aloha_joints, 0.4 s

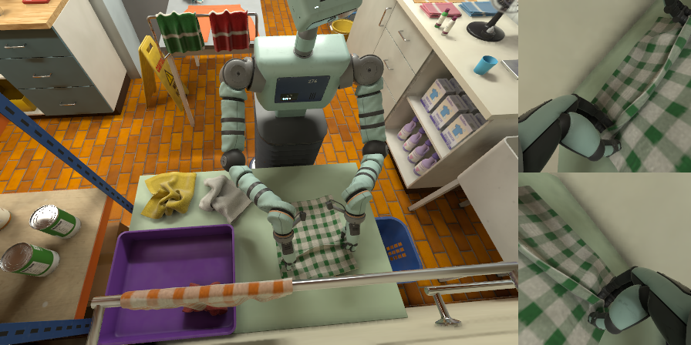R joints 55 16 -25 71 43 -86 53, 644 -94 860, 0 0 -100, 99 12 0, 18, tips 13 24 104, 17 55 105, 3 54 105. L joints 48 20 -28 86 44 -100 71, 600 119 858, -1 0 -100, -100 -5 1, 18, tips 13 -24 104, 18 -54 105, 4 -55 105. Torso joints 241. Base. Camera 790 -212 1716, -50 5 -86, 8 100 1
[0.844, 0.351, -0.484, 1.497, 0.770, -1.737, 1.244, 0.22, 0.013, -0.024, 0.104, 0.018, -0.054, 0.105, 0.004, -0.055, 0.105, 0.961, 0.279, -0.442, 1.239, 0.755, -1.508, 0.922, 0.23, 0.013, 0.024, 0.104, 0.017, 0.055, 0.105, 0.003, 0.054, 0.105, 0.241, 0.000, 0.000, 0.000]

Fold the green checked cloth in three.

[0.831, 0.351, -0.483, 1.522, 0.771, -1.756, 1.256, 0.39, 0.013, -0.016, 0.105, 0.018, -0.063, 0.105, 0.004, -0.063, 0.105, 0.947, 0.280, -0.441, 1.265, 0.756, -1.523, 0.932, 0.40, 0.013, 0.016, 0.104, 0.017, 0.064, 0.105, 0.004, 0.063, 0.105, 0.241, 0.000, 0.000, 0.000]
